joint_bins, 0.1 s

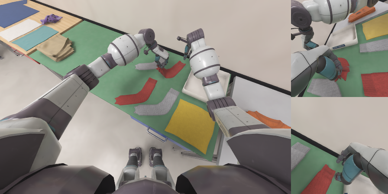R joints 44 24 -19 83 5 -84 46, 817 -352 916, 0 0 -100, 82 -57 0, 39, tips 19 28 152, 34 86 158, 4 89 156. L joints 66 16 -62 75 80 -69 -46, 697 -119 918, 0 0 -100, 3 100 0, 0, tips 21 -58 149, 28 -69 154, 6 -63 151. Torso joints 554. Base. Head 0 63. Camera 111 0 1514, 45 0 -89, 0 -100 0

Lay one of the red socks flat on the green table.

128 127 128 128 126 128 130 125 128 128 128 128 128 128 128 130 128 128 128 128 128 128 128 128 0 128 128 128 128 128 128 128 128 128 128 128 128 128 128 128
